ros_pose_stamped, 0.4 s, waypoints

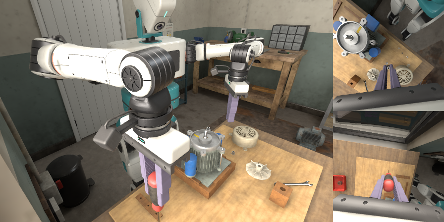R 580 -302 259, 0 0 -100, -99 -17 0, 28. L 414 157 192, 1 -1 -100, -82 57 -1, 10. Base. Camera 806 -425 597, -72 49 -49, 57 82 -2
right_pose: {position: {x: 0.5801, y: -0.3018, z: 0.2594}, orientation: {x: -0.766, y: 0.643, z: 0.000, w: 0.000}}
right_gripper: {position: 0.0285}
left_pose: {position: {x: 0.4144, y: 0.1574, z: 0.1922}, orientation: {x: -0.466, y: 0.885, z: -0.004, w: 0.001}}
left_gripper: {position: 0.0097}
base: {forward: 0.0000, left: 0.0000, turn_left: 0.000}

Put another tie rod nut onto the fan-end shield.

right_pose: {position: {x: 0.5803, y: -0.3014, z: 0.2599}, orientation: {x: -0.766, y: 0.643, z: 0.002, w: 0.000}}
right_gripper: {position: 0.0003}
left_pose: {position: {x: 0.4636, y: 0.0750, z: 0.2196}, orientation: {x: -0.466, y: 0.885, z: 0.000, w: 0.002}}
left_gripper: {position: 0.0090}
